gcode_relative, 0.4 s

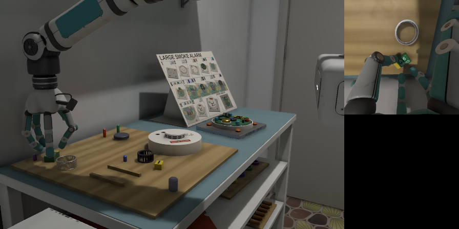R 791 45 53, 0 0 -100, 91 42 0, 39, tips 0 -28 147, 113 -37 129, 16 22 147, -16 22 146, -111 -36 131. Base. Camera 187 655 326, 38 -90 -23, -92 -39 0

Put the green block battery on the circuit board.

G91 G1 X0.9 Y0.4 Z-13.1 A-0.1 B0.1 C-1.5 S38.6
